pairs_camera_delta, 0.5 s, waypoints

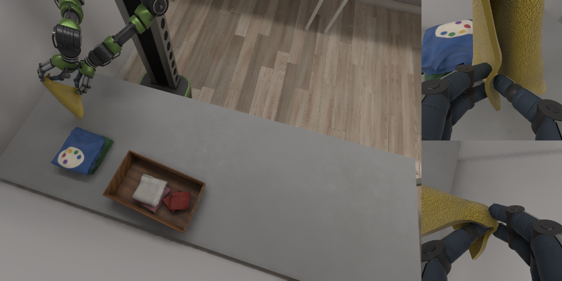R -708 -270 838, -87 46 16, -28 -20 -94, 0, tips 0 -10 146, 12 5 147, -12 7 148. L -671 -255 1000, -42 90 12, -84 -44 32, 0, tips 0 10 147, 12 -9 148, -12 -7 147. Base. Camera 1835, 1 -34 -94

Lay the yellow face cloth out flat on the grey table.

R: position x=+4 y=-4 z=+6 rotation rx=+0.5 ry=-1.5 rz=-13.1 thumb thumb_x=+0 thumb_y=+19 thumb_z=-9 index index_x=+0 index_y=-14 index_z=-7 middle middle_x=+0 middle_y=-17 middle_z=-8 | L: position x=+12 y=-2 z=+1 rotation rx=-2.7 ry=+5.6 rz=+1.4 grip=-1 thumb thumb_x=+0 thumb_y=-20 thumb_z=-10 index index_x=+0 index_y=+17 index_z=-8 middle middle_x=+0 middle_y=+14 middle_z=-6 | base forward=+0 left=+0 turn_left=+0.0
